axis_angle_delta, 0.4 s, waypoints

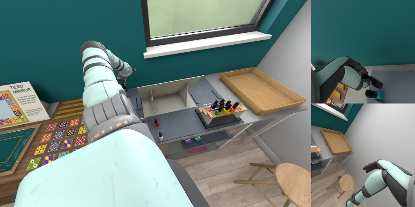R 494 -198 558, 0 0 -100, 100 0 0, 81, tips 13 -10 103, 18 89 104, 3 90 105. L 147 804 129, 0 1 -100, 47 -88 -1, 12, tips 14 -26 105, 18 -51 106, 4 -51 106. Base. Head 60 48. Camera 64 71 671, 29 58 -76, 86 -50 -6

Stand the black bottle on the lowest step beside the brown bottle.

right position: 0.0 -0.1 0.0
left position: 5.5 -9.0 9.8; rotation: -0.03 0.01 -1.00 11.3; gripper: 0.0; thumb: 0.1 -1.4 -0.5; index: -0.1 0.9 -0.3; middle: 0.0 0.5 -0.2
base: 0.0 0.0 0.0
head: -0.1 -0.1
